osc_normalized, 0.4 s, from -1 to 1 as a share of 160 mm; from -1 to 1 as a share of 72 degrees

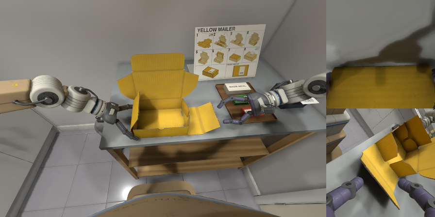R 382 -278 887, 1 88 -47, 61 36 71, 53, tips 0 -35 146, 0 35 147. L 402 86 836, 1 -71 -71, 100 2 0, 126, tips 0 82 142, 0 -76 144. Base. Head -5 52. Camera 102 -7 1304, 62 -5 -79, -8 -100 0

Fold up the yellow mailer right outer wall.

[-0.024, -0.001, -0.061, -0.001, 0.102, -0.054, 0.16, 0.000, 0.000, 0.000, 0.000, 0.000, 0.000, 0.000, 0.000, 0.000, 0.000, 0.000, 0.000, -1.00, 0.000, 0.000, 0.000, 0.000, 0.000, 0.000, 0.000, 0.000, 0.000, 0.000, 0.000]
